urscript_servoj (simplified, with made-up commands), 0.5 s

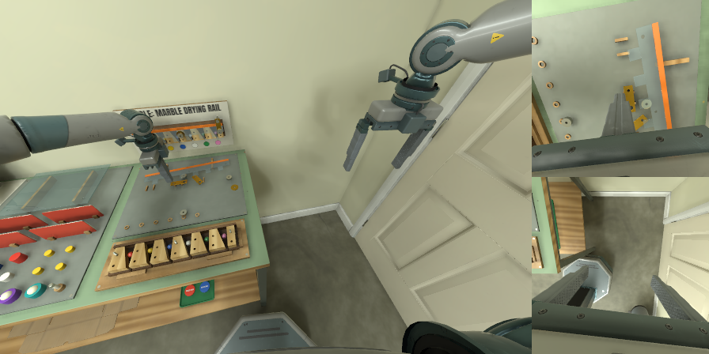R joints -26 135 29 122 -57 66 -133, 475 -322 277, 0 0 -100, 0 -100 0, 128. L joints 99 46 -115 85 -82 71 -46, 676 361 59, 1 0 -100, 99 13 1, 0. Torso joints 727. Base. Camera 137 -6 597, 69 -5 -72, -7 -100 0
right: servoj([-0.4540, 2.3525, 0.5076, 2.1288, -0.9969, 1.1605, -2.3292])
right: rq_move(0)
left: servoj([1.7200, 0.7973, -2.0044, 1.4749, -1.4384, 1.2438, -0.8005])
left: rq_move(255)
set_torso([0.727])
set_base([0.000, 0.000, 0.0000])

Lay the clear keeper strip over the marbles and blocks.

right: servoj([-0.4546, 2.3528, 0.5077, 2.1280, -0.9968, 1.1606, -2.3297])
left: servoj([1.6704, 0.6929, -1.9689, 1.2177, -1.3788, 1.2769, -0.8967])
left: rq_move(155)
set_base([0.000, 0.000, -0.0005])
